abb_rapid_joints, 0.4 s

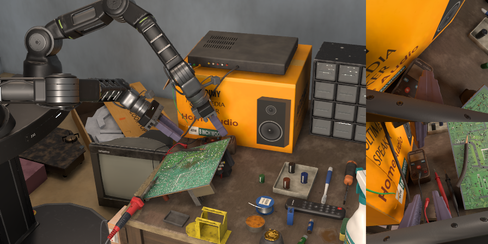R joints -12 90 43 89 40 -72 111, 551 230 775, 76 14 -63, 18 -98 0, 25. L joints 15 56 22 79 98 -45 83, 713 251 808, 42 22 -88, 54 -84 4, 0. Torso joints 541. Camera 1281 -1201 1785, -38 77 -51, 91 41 -6
T_ROB_R: MoveAbsJ [-11.7,90.0,42.8,89.3,40.1,-71.5,110.7], vmax, fine, tool0;
T_ROB_R: g_MoveTo 25.2;
T_ROB_L: MoveAbsJ [15.3,56.1,21.8,79.1,98.1,-44.8,83.0], vmax, fine, tool0;
T_ROB_L: g_MoveTo 0.0;
Set_torso [541.3];

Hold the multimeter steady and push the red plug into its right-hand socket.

T_ROB_R: MoveAbsJ [-14.2,88.7,41.6,88.0,43.0,-71.0,111.8], vmax, fine, tool0;
T_ROB_L: MoveAbsJ [15.4,56.6,22.3,77.1,99.4,-45.8,81.7], vmax, fine, tool0;
T_ROB_L: g_MoveTo 0.1;
Set_torso [531.8];
